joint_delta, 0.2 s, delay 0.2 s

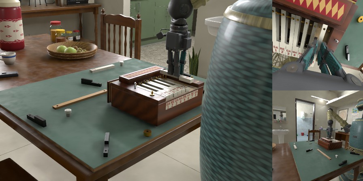R joints 156 43 24 136 117 56 57, 503 -241 152, 0 0 -100, 2 -100 0, 12. Torso joints 507. Base. Camera -169 682 508, 64 -68 -36, -72 -70 3

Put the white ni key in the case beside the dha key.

R495499496501493494503496 B500500500
